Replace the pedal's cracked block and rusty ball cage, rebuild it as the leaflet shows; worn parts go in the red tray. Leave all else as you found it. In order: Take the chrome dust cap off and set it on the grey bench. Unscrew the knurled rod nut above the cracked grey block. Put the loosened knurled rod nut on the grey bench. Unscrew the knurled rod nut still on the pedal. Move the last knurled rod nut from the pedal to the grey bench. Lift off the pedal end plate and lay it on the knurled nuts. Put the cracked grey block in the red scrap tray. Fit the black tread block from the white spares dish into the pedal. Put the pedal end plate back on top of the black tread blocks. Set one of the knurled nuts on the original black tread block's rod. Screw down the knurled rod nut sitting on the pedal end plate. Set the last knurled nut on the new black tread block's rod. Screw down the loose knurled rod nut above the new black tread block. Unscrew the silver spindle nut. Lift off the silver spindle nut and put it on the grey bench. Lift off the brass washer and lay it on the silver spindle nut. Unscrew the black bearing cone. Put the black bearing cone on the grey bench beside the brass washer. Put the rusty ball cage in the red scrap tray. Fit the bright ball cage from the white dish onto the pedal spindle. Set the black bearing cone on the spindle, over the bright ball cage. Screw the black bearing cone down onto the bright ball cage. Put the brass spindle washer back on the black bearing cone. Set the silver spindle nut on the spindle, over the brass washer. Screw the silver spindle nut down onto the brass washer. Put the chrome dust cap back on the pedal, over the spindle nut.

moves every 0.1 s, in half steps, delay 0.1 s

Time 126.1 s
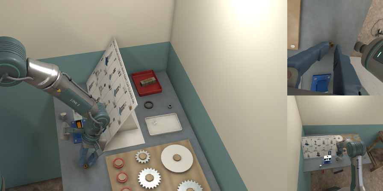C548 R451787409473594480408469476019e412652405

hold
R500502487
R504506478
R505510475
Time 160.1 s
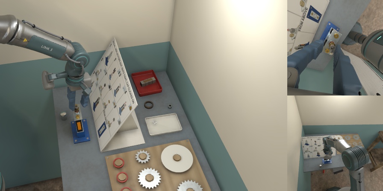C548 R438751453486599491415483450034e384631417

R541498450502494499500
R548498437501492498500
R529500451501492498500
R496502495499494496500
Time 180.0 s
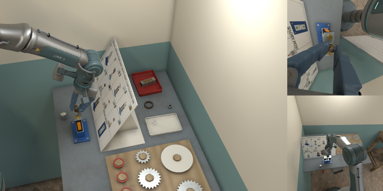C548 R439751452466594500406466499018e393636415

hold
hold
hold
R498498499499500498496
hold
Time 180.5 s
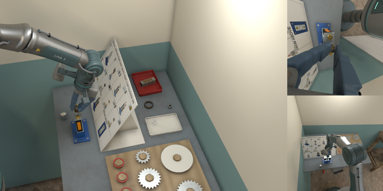C548 R439751452466594500406466500013e393637415

hold
R497496497500486500500
R497496497500472500500
R496496495500464500500
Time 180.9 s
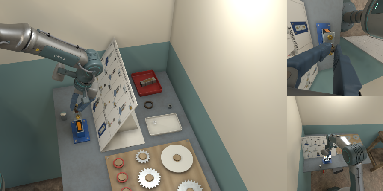C548 R439751451466594499406466497013e393637415

R497496497502466499500
R497496497501474502500
R497496497501484502500
R498494499500492500500
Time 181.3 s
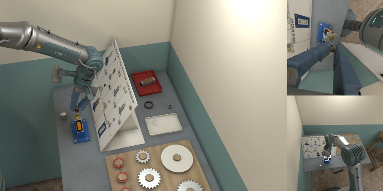C548 R440751451467594492409466477013e393637417

R498492499
R496488499
R496484499
R496484499
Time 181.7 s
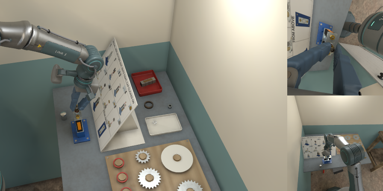C548 R440751451467594490410466474013e392637417

R498488492
R502490487
R502492487
hold
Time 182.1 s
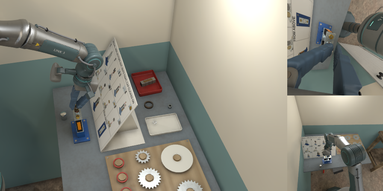C548 R440748450468594491410466474007e391636416

hold
R498496499
R498494499500500500511
hold
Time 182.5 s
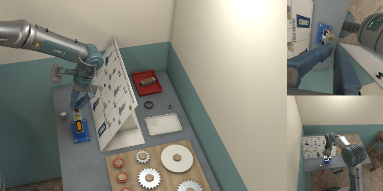C548 R440748449467594491410466474007e391636416

hold
hold
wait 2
R494492508502506493515
R491488517504512484500
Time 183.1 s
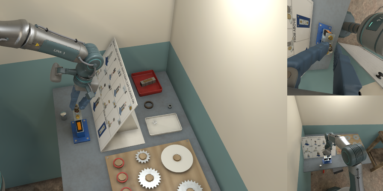C548 R440747449467594491410466474018e391635416

R488488522504516480500
R488496521505516482500
R491506517504514484500
R493514512503510489500
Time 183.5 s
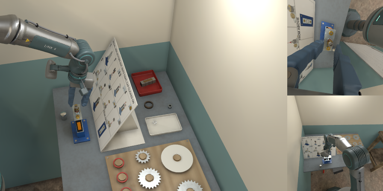C548 R438746454479598496404479483033e384631415

R497520505
R500522500501502498500
R500514500
R498504499
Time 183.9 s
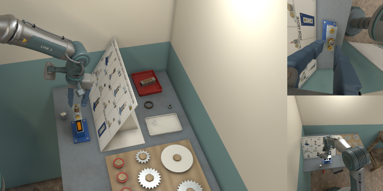C548 R438750455483598498402482487033e385631416

hold
hold
R504498480
R508498464
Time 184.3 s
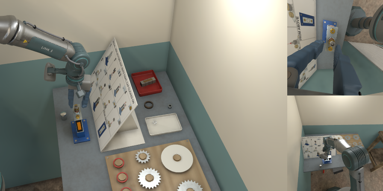C548 R438751455483599498402483487033e385631415

R513498469
R514496490
R508498519
R504498534
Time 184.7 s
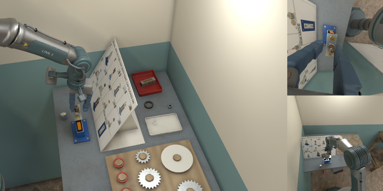C548 R440751451482598498403482487033e386632414

R497498532
R493498519
R500498506501496498500
R508496493502494499500
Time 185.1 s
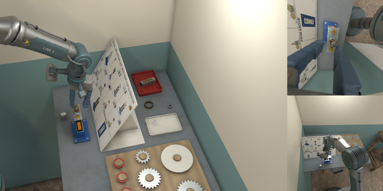C548 R439752456483598497402482487033e386632416

R517496459502494499500
R521496426499494498500
R513496433499492498500
R499498469497492497500
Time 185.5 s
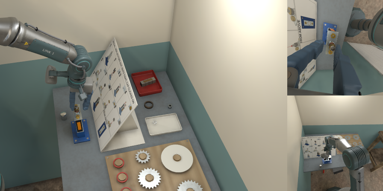C548 R440751451482598498403481483033e387632413

R487498527499494498500
R481498567498494499500
R490496557498492499500
R505498517500494500500
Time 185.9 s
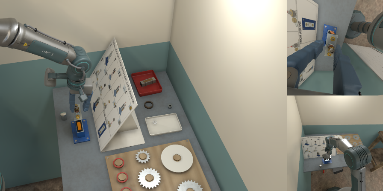C548 R439751452483598497404483479033e385631415

R522496462502494499500
R528496427502494499500
R517496438501494498500
R499498477501494498500
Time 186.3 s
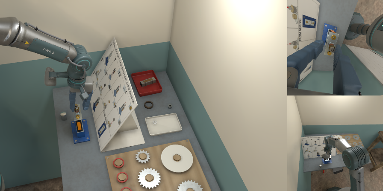C548 R441751447483598495405482474033e387631412

R476498532500494500500
R473496563499494498500
R489496552499494498500
R507498515500494500500
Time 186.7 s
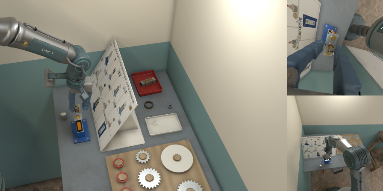C548 R439751454484599495406483470033e385632417

R524496461501494502500
R535496429502494499500
R523498439501492498500
R502498474501492496500
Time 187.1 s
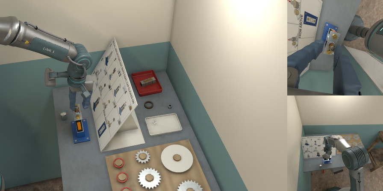C548 R440751450482598494408481467033e387632414

R480498525499494496500
R466496559499494498500
R475498549
hold
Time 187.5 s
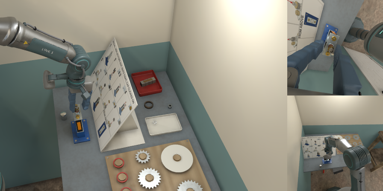C548 R439751452484599493409483462033e385631415

hold
R498496494
R499496496
R505496482
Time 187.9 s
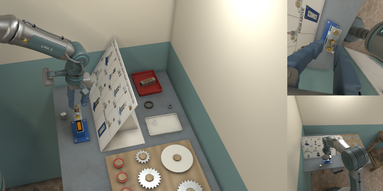C548 R438752454484599493409483462033e384632417

R512496465
R516496472
R515498493
R503500522
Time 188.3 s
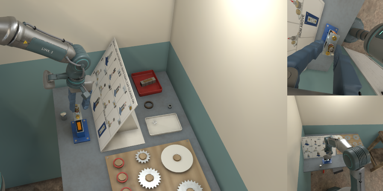C548 R440751450484599494409483462033e385631414

R493498538
R489498533
R490498514
R499498504502498499500
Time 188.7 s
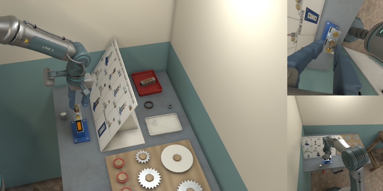C548 R439751454484598493409482462033e385632417

R510498497500496500500
R525496465500494500500
R539496436501494498500
R528498441501494498500
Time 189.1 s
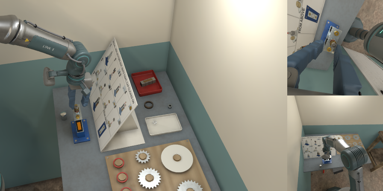C548 R439751453483598492410481460033e386633416

R504498478501494498500
R473498529499492498500
R462494560499492498500
R476496551499494498500
